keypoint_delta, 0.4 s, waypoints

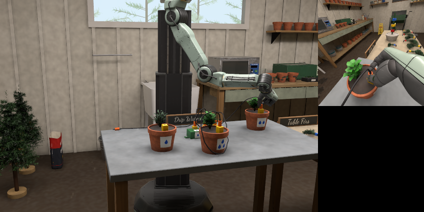R 636 371 1778, -22 77 60, 94 2 33, 0, tips 14 44 147, 24 72 150, 8 52 78, -13 49 70. Base. Camera 543, 0 21 98, 100 0 0

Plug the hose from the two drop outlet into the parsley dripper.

R499502499499500499499501499t500501499i504501500m500500502r500499502 B500500500
